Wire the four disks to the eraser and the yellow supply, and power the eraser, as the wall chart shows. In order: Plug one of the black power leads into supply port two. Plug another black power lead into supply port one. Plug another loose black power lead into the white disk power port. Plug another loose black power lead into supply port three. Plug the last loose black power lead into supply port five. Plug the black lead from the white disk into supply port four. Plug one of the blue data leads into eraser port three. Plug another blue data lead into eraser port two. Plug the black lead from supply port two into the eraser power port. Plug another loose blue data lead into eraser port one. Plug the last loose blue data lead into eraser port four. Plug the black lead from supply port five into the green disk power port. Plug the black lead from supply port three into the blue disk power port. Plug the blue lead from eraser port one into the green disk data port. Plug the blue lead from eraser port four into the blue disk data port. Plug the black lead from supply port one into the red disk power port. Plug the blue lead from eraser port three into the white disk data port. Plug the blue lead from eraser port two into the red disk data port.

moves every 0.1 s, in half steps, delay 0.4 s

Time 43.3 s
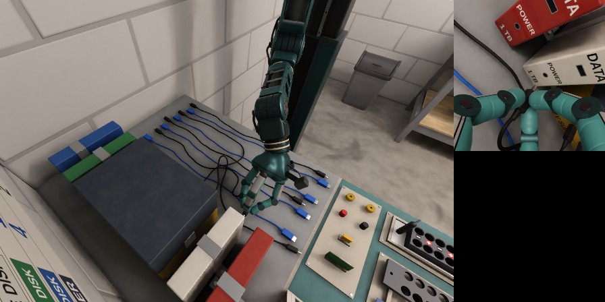C550 R518622307453566441412463528008t500486652i508504650m487507652e547568409

R500500500m504496498
R499500498500502500500t500503499m504496498
R495500493498504501500m504496498
R493502490498504501500m504496498
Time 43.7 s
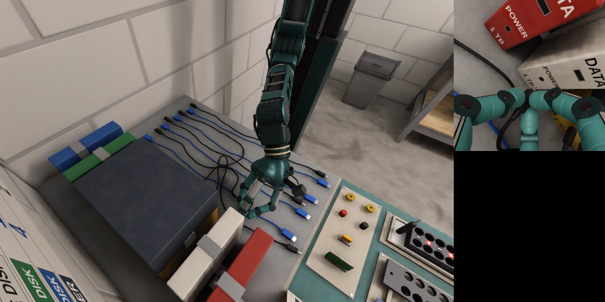C550 R517622305451566443413463531008t500486652i508504650m487507652e547568407

R492502489m504496498
R492500489m504496498
R493498490m503496498
R495500493t500504498m503496498
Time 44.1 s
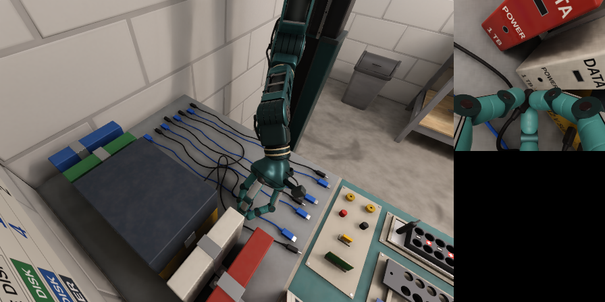C550 R517622304450565443413462533008t500486652i508504650m487507652e547568406

R495500496m503496498
R495500496m503496498
Rm503496498
R498500497t500505498i499499499m505495497
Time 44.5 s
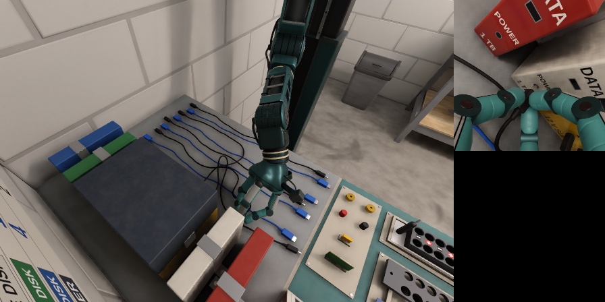C550 R515623302450565443414462533008t500486652i508504650m487507652e546568404

Ri497498498m506494496
Rt500507497m508493495
R499500498497500502500t500509495i494496496m511491493
R502500499487498509500t500516491i487493491m518487487
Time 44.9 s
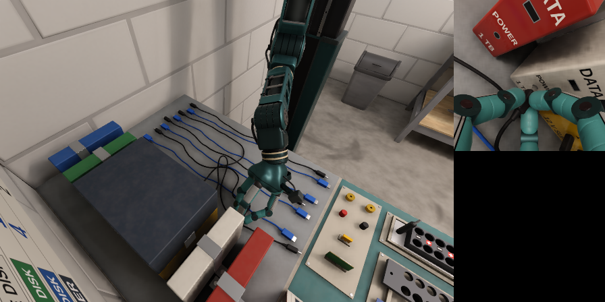C550 R515623302450565443414462533008t500486652i508504650m487507652e546567403

R503502500478494518500t500519489i485491488m522485483
R502504503473490524500t500517491i489494492m520486486
R502504503472490522500t500513494i495497497m515489491
R498502501472496502500m515489491
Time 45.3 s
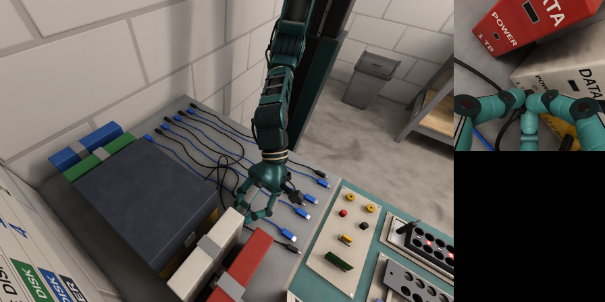C550 R515623302449564442414462534004t500487651i503502647m488507651e546568403

R492500496478500486500m515488490
R489496491495500496500m515488490
R491496484511498516500t500515492i494496496m518486488
R492496481519500531500t500517490i492495494m520485486
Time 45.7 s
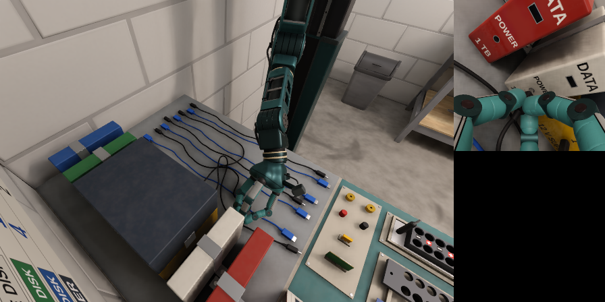C550 R515623302445544429418457537002t500487652i501501646m488507651e547568409

R492496481518500529500t500519489i490494492m522484484
R487496482503500508500i490494492m522484484
R485496486489500484500i490494492m521484484
R485496489479502470500m521483484
